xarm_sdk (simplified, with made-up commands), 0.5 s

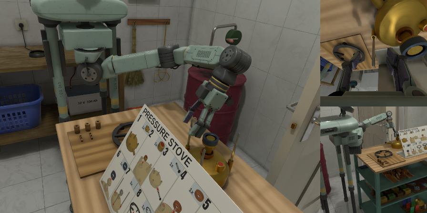R 736 208 154, -9 -42 -90, 98 -21 0, 69. Base. Camera 1225 -196 563, -76 43 -49, 46 89 7
arm.set_servo_cartesian([735.8, 208.1, 153.7, -179.9, 25.5, 77.7])
arm.set_gripper_position(492)
base.move(0.0, 0.0, 0.0)

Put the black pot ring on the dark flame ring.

arm.set_servo_cartesian([736.5, 213.0, 177.0, -179.9, 25.5, 77.2])
arm.set_gripper_position(510)
